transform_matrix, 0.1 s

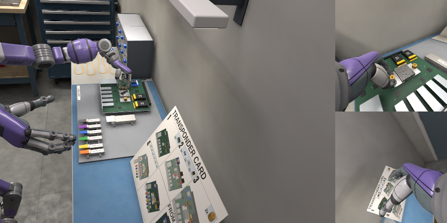R 421 -356 414, 86 43 -27, 35 -89 -30, 96, tips 15 -12 123, 21 106 124, 4 106 125, -13 107 122. L 661 297 52, -10 -44 -89, -98 22 0, 4, tips 15 -33 124, 16 -60 125, 7 -45 63, -10 -42 56. Base. Camera 487 -845 815, 28 74 -61, 96 -27 11
right matrix: 0.366 0.347 0.863 0.421 -0.171 -0.887 0.429 -0.356 0.915 -0.305 -0.266 0.414; gripper: 0.096; thumb: 0.015 -0.012 0.123; index: 0.021 0.106 0.124; middle: 0.004 0.106 0.125; ring: -0.013 0.107 0.122
left matrix: -0.197 -0.975 -0.103 0.661 -0.870 0.222 -0.440 0.297 0.452 0.003 -0.892 0.052; gripper: 0.004; thumb: 0.015 -0.033 0.124; index: 0.016 -0.060 0.125; middle: 0.007 -0.045 0.063; ring: -0.010 -0.042 0.056
base: 0.000 0.000 0.000

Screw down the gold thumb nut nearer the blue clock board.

right matrix: 0.366 0.347 0.863 0.421 -0.171 -0.887 0.429 -0.356 0.915 -0.305 -0.265 0.414
left matrix: -0.174 -0.981 -0.091 0.662 -0.875 0.196 -0.443 0.297 0.452 0.003 -0.892 0.052; gripper: 0.005; thumb: 0.016 -0.033 0.124; index: 0.016 -0.062 0.125; ring: -0.010 -0.043 0.056
